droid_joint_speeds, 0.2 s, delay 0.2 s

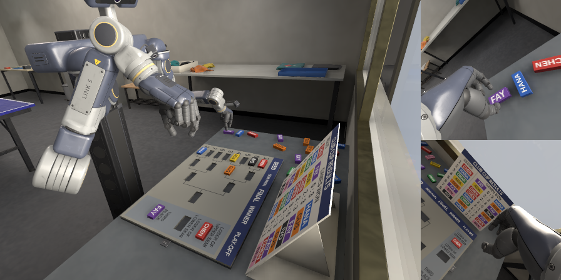R joints 71 71 -35 114 70 -114 21, 400 -350 335, 0 0 -100, 100 -1 0, 17, tips 15 24 124, 15 69 125, 7 43 74, -10 40 66, -22 39 60. L joints 89 41 -102 111 3 -103 94, 368 387 28, 0 0 -100, -21 -98 0, 20, tips 15 -22 124, 15 -71 125, 6 -43 74, -10 -41 66, -22 -39 60. Torso joints 557. Base. Camera 595 -801 546, -25 86 -44, 97 24 -7

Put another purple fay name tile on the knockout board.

[0.00, 0.00, 0.00, 0.00, 0.00, 0.00, 0.00, 0.82, 0.000, 0.000, 0.000, 0.000, 0.000, 0.000, 0.000, 0.000, 0.000, 0.000, 0.000, 0.000, 0.000, 0.000, 0.000, 0.00, 0.00, 0.01, 0.00, 0.00, 0.00, -0.01, 0.79, 0.000, 0.000, 0.000, 0.000, 0.000, 0.000, 0.000, 0.000, 0.000, 0.000, 0.000, 0.000, 0.000, 0.000, 0.000, 0.000, 0.000, 0.000, 0.00]
